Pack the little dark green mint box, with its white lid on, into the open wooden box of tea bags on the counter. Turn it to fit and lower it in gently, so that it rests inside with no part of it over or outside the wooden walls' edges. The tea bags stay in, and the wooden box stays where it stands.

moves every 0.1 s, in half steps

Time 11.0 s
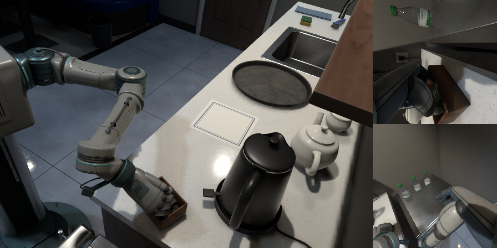C541 R426591324565574517502521402093t515490622i521603619m504605623r487605619l472601598e317584318 L502658353549575543434500576028t515486622i515419623m507467581r492470572l483469564e471627438

Lr500499504l500500505
Lr500499502l500499503
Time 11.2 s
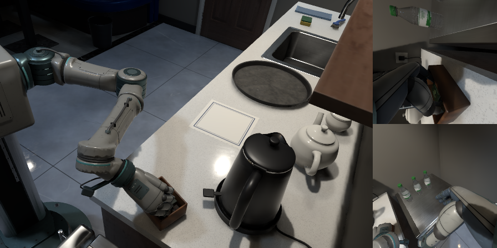C541 R426591324565574517502521402093t515490622i521603619m504605623r487605619l472601598e317584318 L502658353549575543434500576029t515485622i515419623m506465585r491469577l482468568e471628438

Lm500499502l500499502e499512498
L498492501l500499502
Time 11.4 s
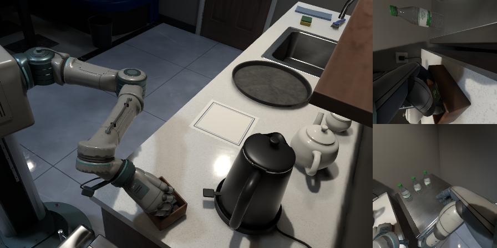C541 R426591324565574517502521402093t515490622i521603619m504605623r487605619l472601598e317584318 L502658353549575543434500575029t515485622i515419623m506464586r492469578l482468569e471629438

L498482501e499510498
L500464500e498510492
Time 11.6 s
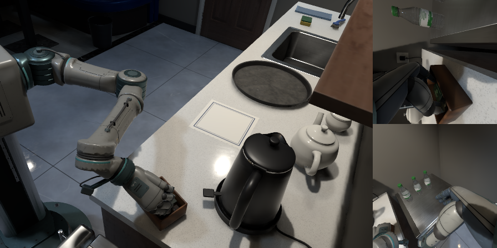C541 R426591324565574517502521402093t515490622i521603619m504605623r487605619l472601598e317584318 L501655353549576543434500576029t515485622i515419623m506464587r492468578l482468570e471630437

L498450501e499494494
L492432506t500509500i500492499
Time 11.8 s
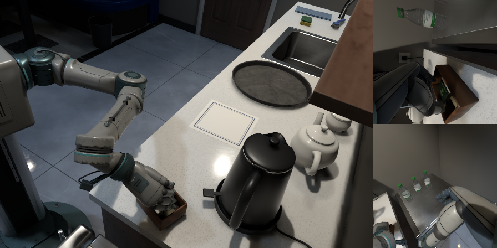C541 R426591324565574517502521402093t515490622i521603619m504605623r487605619l472601598e317584318 L501651353549576543434500576029t515485622i515419623m506464587r491468578l482468570e471630437

L483416515
L472418528t500507500
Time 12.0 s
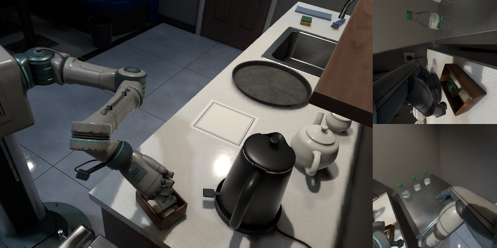C541 R426591324565574517502521402093t515490622i521603619m504605623r487605619l472601598e317584318 L500642355549575543434500576038t515492622i515413622m506464587r491468578l482468570e471625437

L458426541
L453442544
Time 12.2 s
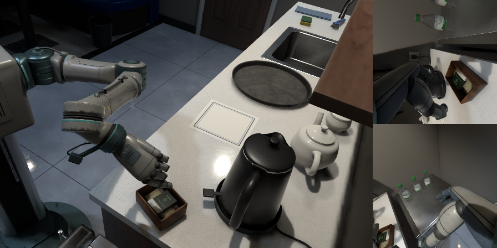C541 R426591324565574517502521402093t515490622i521603619m504605623r487605619l472601598e317584318 L495633359550575543435500576041t515494622i515411622m506464587r491468578l482468570e471620440

L457460540
L471480526
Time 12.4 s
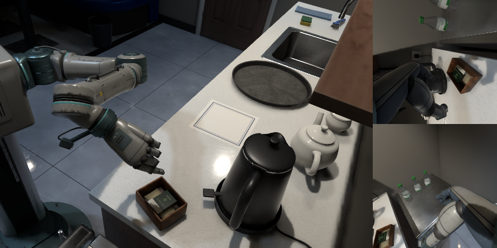C541 R426591324565574517502521402093t515490622i521603619m504605623r487605619l472601598e317584318 L490629364550575543435500576042t515494622i515411622m506464587r491468578l482468570e471616443

L488494513
L499500503
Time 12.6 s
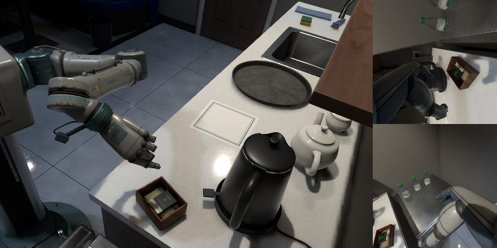C541 R426591324565574517502521402093t515490622i521603619m504605623r487605619l472601598e317584318 L489628365550575543435500576042t515494622i515411622m506464587r491468578l482468570e471615444

hold
hold
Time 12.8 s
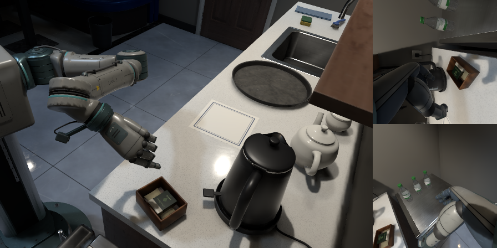C541 R426591324565574517502521402093t515490622i521603619m504605623r487605619l472601598e317584318 L489628365550575543435500576042t515494622i515411622m506464587r491468578l482468570e471615444

hold
hold
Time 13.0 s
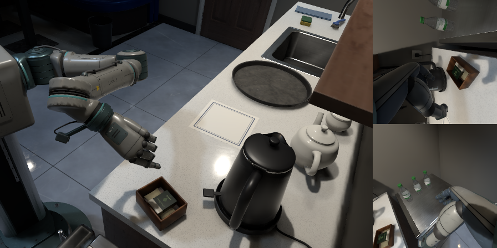C541 R426591324565574517502521402093t515490622i521603619m504605623r487605619l472601598e317584318 L489628365550575543435500576042t515494622i515411622m506464587r491468578l482468570e471615444

hold
hold
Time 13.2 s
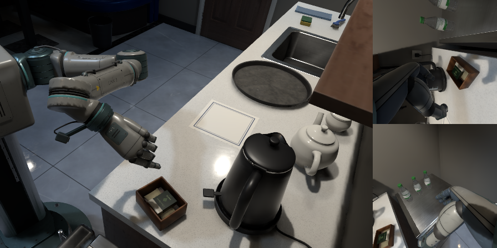C541 R426591324565574517502521402093t515490622i521603619m504605623r487605619l472601598e317584318 L489628365550575543435500576042t515494622i515411622m506464587r491468578l482468570e471615444

hold
hold
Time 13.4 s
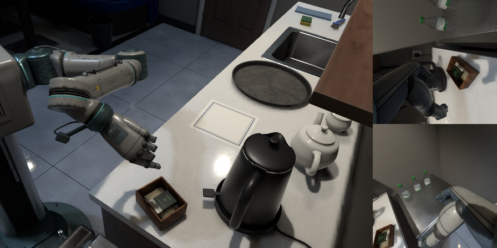C541 R426591324565574517502521402093t515490622i521603619m504605623r487605619l472601598e317584318 L489628365550575543434500576042t515494622i515411622m506464587r491468578l482468570e471615444

hold
hold
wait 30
done
